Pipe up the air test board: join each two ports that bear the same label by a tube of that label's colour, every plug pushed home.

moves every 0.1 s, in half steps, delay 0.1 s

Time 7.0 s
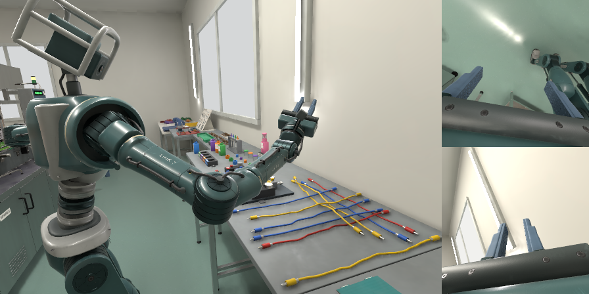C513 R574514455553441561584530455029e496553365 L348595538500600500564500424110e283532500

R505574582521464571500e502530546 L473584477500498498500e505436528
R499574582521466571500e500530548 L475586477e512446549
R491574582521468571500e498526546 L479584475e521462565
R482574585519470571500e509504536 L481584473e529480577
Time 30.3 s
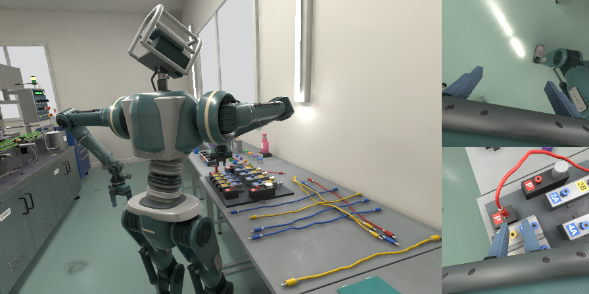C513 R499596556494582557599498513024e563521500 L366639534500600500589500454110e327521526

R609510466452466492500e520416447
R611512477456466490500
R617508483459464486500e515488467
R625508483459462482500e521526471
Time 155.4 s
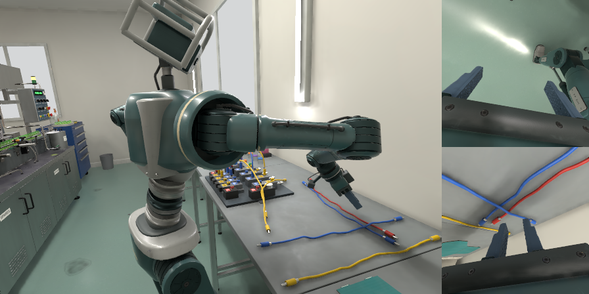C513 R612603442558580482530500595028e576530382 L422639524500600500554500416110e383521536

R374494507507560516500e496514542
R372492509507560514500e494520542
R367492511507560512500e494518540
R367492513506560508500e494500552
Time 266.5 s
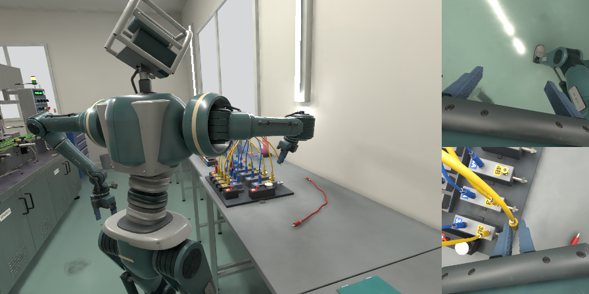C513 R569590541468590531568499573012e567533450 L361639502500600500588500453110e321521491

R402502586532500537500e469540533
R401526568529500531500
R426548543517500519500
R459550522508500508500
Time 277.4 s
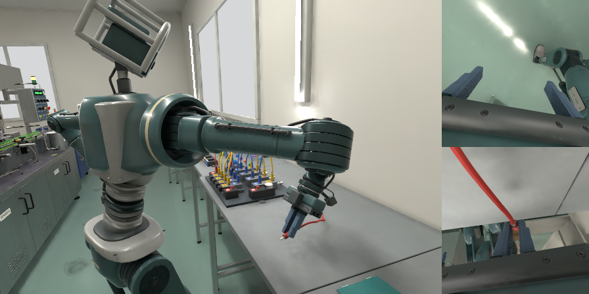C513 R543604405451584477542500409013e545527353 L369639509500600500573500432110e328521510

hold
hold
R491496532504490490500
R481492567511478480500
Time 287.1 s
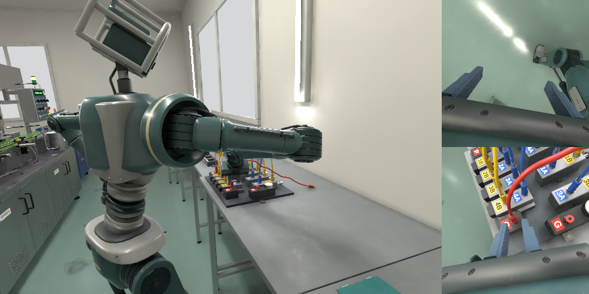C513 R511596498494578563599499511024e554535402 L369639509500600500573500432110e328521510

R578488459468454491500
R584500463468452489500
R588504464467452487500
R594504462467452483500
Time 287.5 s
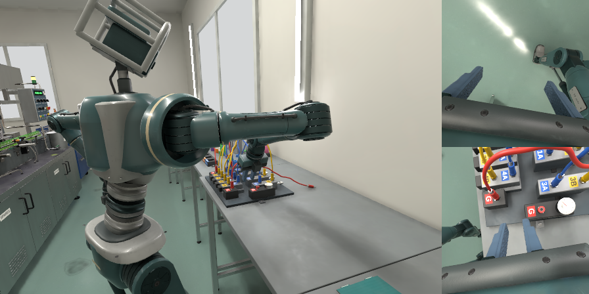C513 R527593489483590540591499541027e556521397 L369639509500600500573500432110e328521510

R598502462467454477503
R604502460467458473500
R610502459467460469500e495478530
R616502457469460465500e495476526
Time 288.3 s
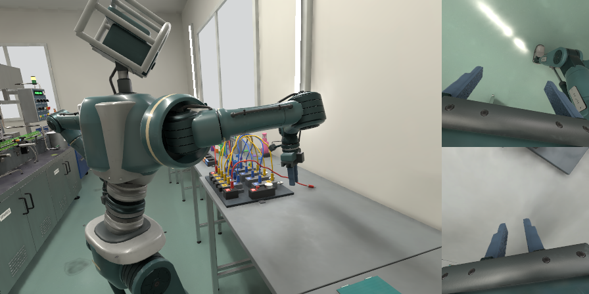C513 R572593472513599492552500585030e555515405 L369639509500600500573500432110e327521510

R597494470483474465500
R561496482491484478500
R524498495496494490500
hold
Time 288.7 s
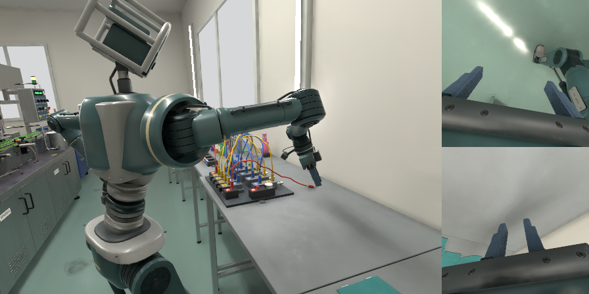C513 R591592466537592485536501593030e554514406 L369639509500600500573500432110e327521510

hold
hold
hold
R500500500 B502500504
B508499517
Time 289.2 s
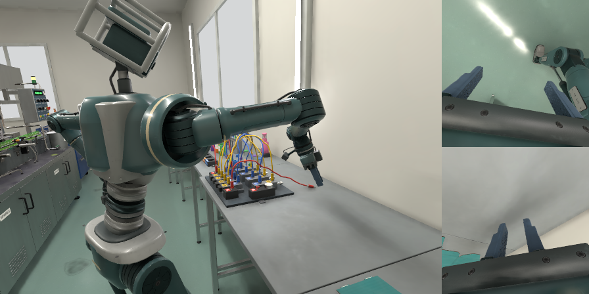C513 R592592466539591485536501593030e554514406 L369639509500600500573500432110e327521510

B516497535
B524496551
B528495560
B528496561
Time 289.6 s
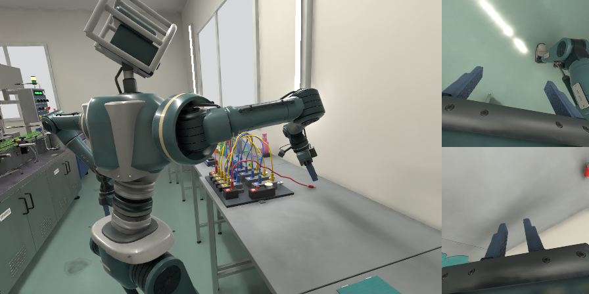C513 R592592483540591488527500596030e560514421 L366639507500600500579500439110e325521504

B525496554
B518497540
B509498521
hold
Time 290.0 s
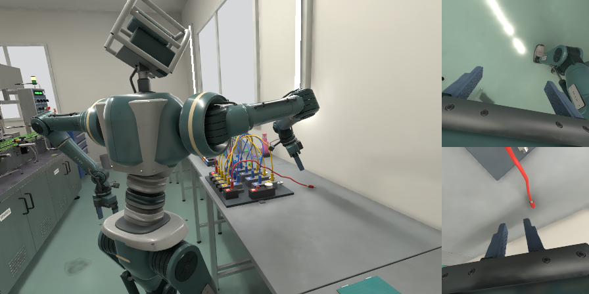C513 R589592515541591494512501599030e567514448 L362639503500600500587500451110e322521494

hold
hold
hold
hold
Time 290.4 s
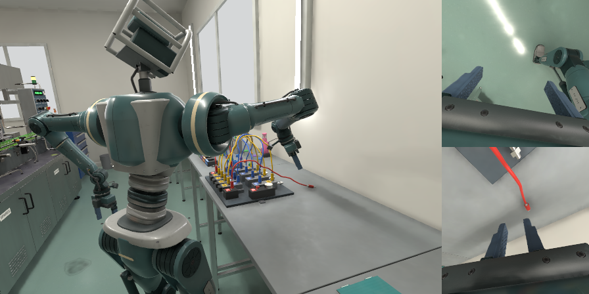C513 R588592516541591495511501599030e567514449 L361639503500600500588500452110e321521493

hold
R510508510500494492500
R519520523499486486500
R531538525499480482500
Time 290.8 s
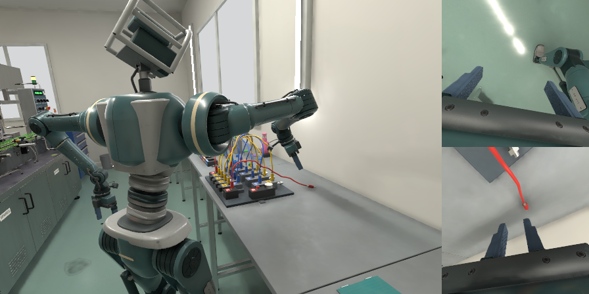C513 R590593518544590496508500600030e567514450 L362639503500600500588500452110e321521493

R537548522499480480500
R531548513501486484500
R518536507500494492500e500534506
R508520500
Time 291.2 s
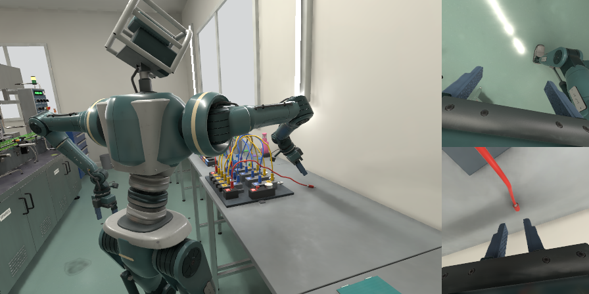C513 R596602522554584501497501600030e565520454 L362639503500600500588500452110e321521493

R502508500
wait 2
R500500500
hold
R500500498
R500500496
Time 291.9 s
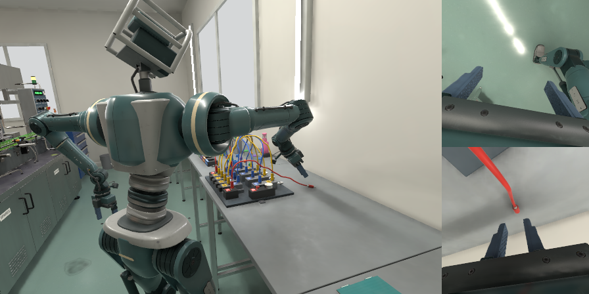C513 R597603522555584501497501600030e565523454 L362639503500600500588500452110e321521493

hold
hold
hold
R506514502500498500500
R514528503500496502500
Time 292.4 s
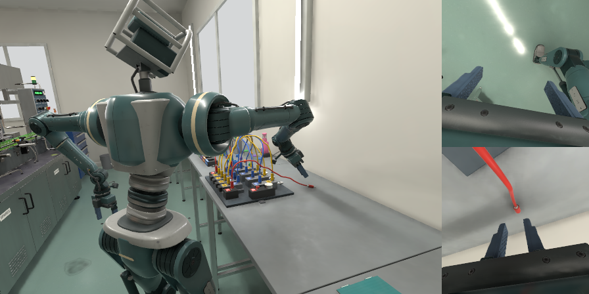C513 R597603522555584501497501600030e565523454 L362639503500600500588500452110e321521493

R520542505
R524548507500496504500
R524554505
R524552503500498502500
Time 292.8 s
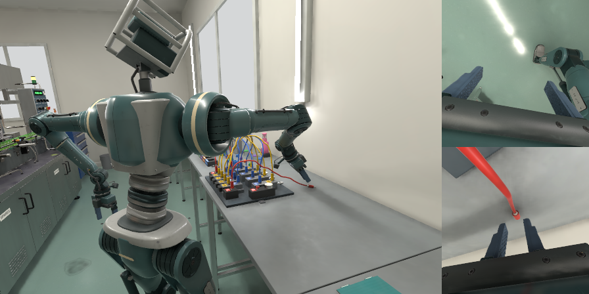C513 R600611523553585502494501600030e564528456 L362639503500600500588500452110e321521493

R518540503
R514526501
R508514500
hold
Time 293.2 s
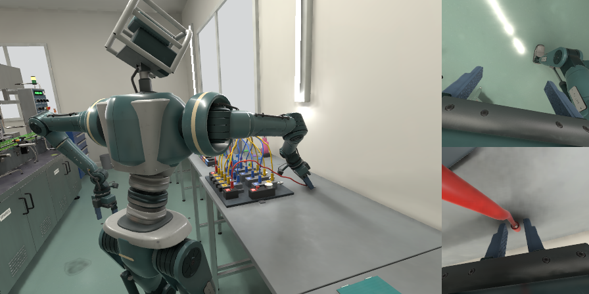C513 R604620523552585502493501600030e562534458 L362639503500600500588500452110e321521493

hold
hold
R502504500500500500471
hold
hold
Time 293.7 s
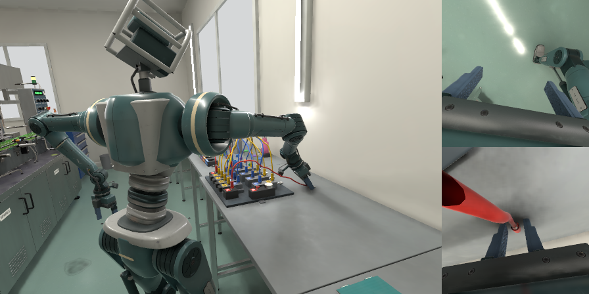C513 R604620523552585503493501600025e562535458 L361639503500600500588500452110e321521493

hold
hold
hold
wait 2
R494472500500500508500
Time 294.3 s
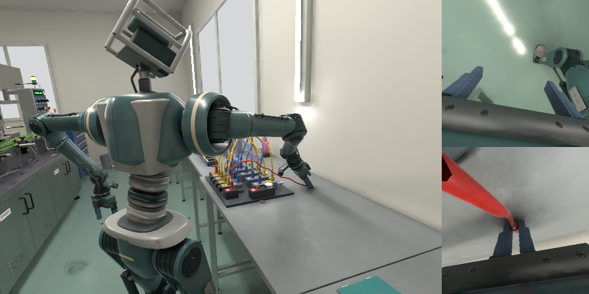C513 R605620523552585503493501600013e562535458 L361639503500600500588500452110e321521493

R484442495499500520500
R463426486501504536500
R433434475498508550500e526458461
R409442466498512556500e524464453
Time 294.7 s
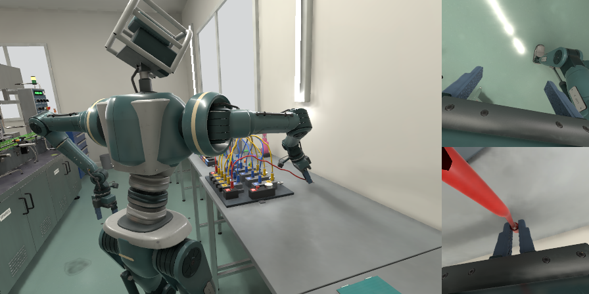C513 R601611522541591502494500600012e565529453 L362639503500600500588500452110e321521493

R394450460500514560500e524474445
R386454455502516560500e525486439
R382454453502516558500e523492435
R382452455504516558500e519498433
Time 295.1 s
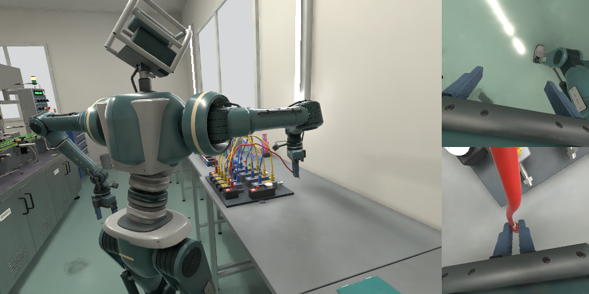C513 R581600514501600501504499600012e570523442 L362639503500600500588500452110e321521493

R384452455506516558500e517502433
R388456459508514560500
R393464464508512558500
R395490472508512554500
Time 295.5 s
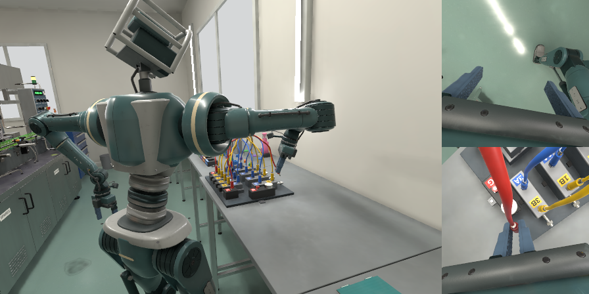C513 R557591505462592506515499599012e574523428 L362639503500600500588500452110e321521493

R399518478508510546500
R426542489507508530500
R460550496
R484534501
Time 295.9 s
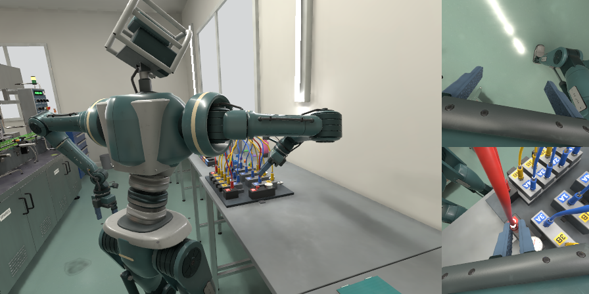C513 R537593500436575515522500597012e574530420 L362639503500600500588500452110e321521493

R496514502
R502502500500500500500
R502500500
hold
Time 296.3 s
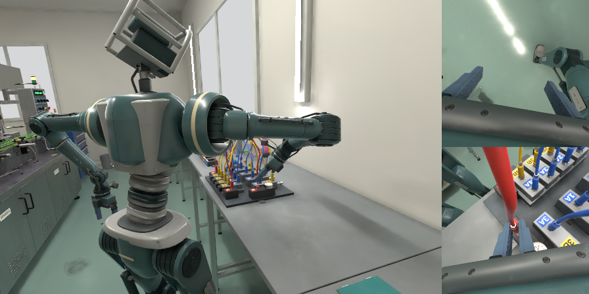C513 R535597500435575515523500597012e574532421 L362639503500600500588500452110e321521493

hold
hold
R500508502e500498506
R500516502498500500500e500498510
R502516502
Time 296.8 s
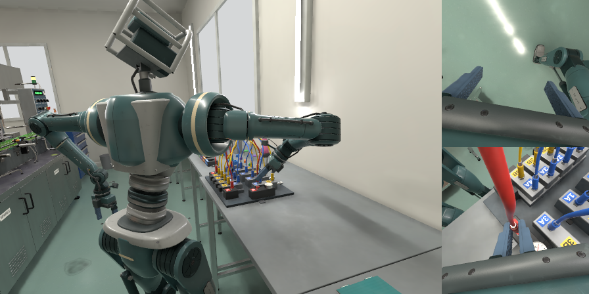C513 R536598501435574515523500597012e574532421 L362639503500600500588500452110e321521493

R500510502
R498506500
R496504500
R498508500
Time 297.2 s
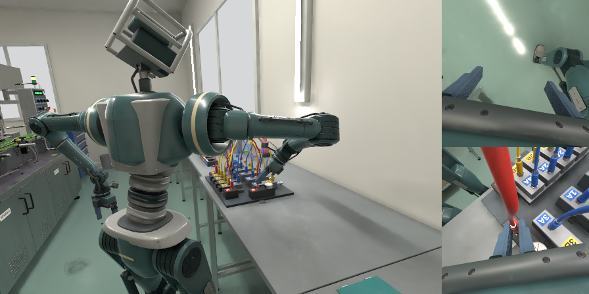C513 R535600501435575515523501597012e574532423 L362639503500600500588500452110e321521493

R502512500
R502510498
hold
hold
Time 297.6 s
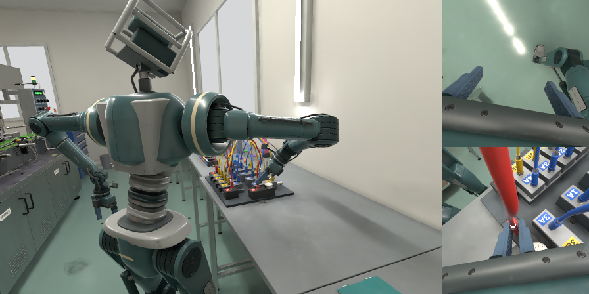C513 R535601501435574515523501597012e574533423 L362639503500600500588500452110e321521493

R500514500
R500522500
R500530500
R500534500
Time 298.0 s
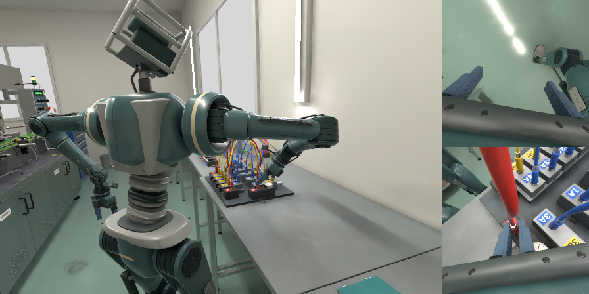C513 R535603501434574515523501597012e573533423 L361639503500600500588500452110e321521493

R500532500
R500526500
R500514500
R500502500
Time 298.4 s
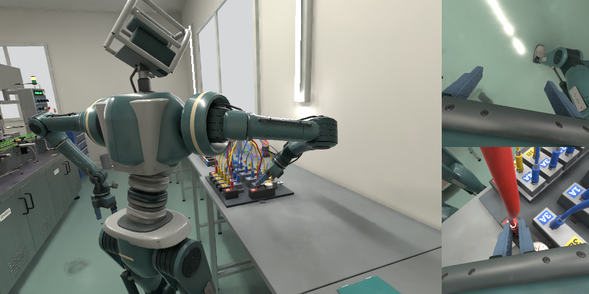C513 R535604501434573515522500597012e573534424 L361639503501600500588500452110e321521493

R498498500
hold
hold
R500498500500500500511
